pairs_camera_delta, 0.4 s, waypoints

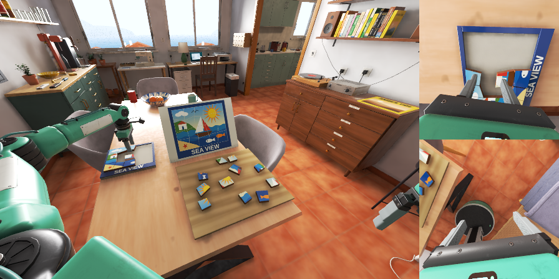R 414 189 294, 0 82 58, 91 24 -34, 110. L -436 37 829, -2 81 58, 19 58 -80, 55. Base. Camera 578, 0 -81 -58

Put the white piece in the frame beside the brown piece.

R: position x=+0 y=+0 z=+0 rotation rx=+0.1 ry=+0.0 rz=+0.0 | L: position x=+116 y=+57 z=-83 rotation rx=-0.5 ry=+13.1 rz=+9.3 | base forward=+0 left=+0 turn_left=+0.0
